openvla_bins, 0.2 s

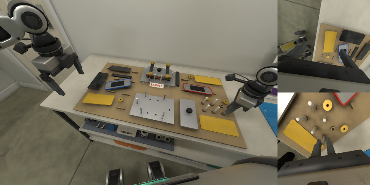R 418 77 480, 0 64 76, 68 -56 47, 17. L -264 -45 409, 0 64 77, 23 -74 63, 110. Base. Head -10 50. Camera 476, 0 -64 -77

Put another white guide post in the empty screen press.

128 128 128 128 128 128 0 128 128 128 128 128 128 255 128 128 128 128 128
